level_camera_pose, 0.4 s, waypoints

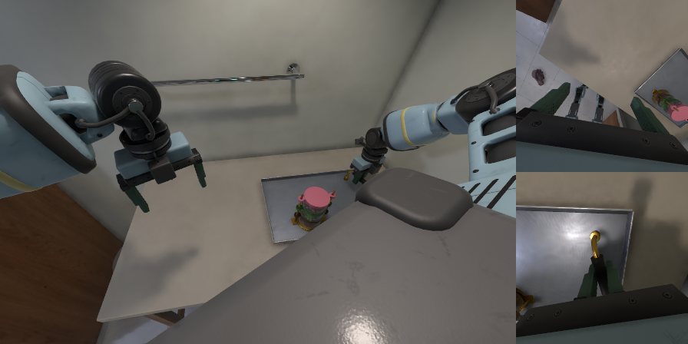R 409 577 524, 1 100 0, 92 -1 39, 17. L -176 316 251, 0 100 0, 84 0 54, 110. Base. Camera 1408, 0 71 70, 100 0 0
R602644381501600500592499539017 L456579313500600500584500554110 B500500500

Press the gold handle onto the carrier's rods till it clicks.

R597633378500600499592500540000 B499500500
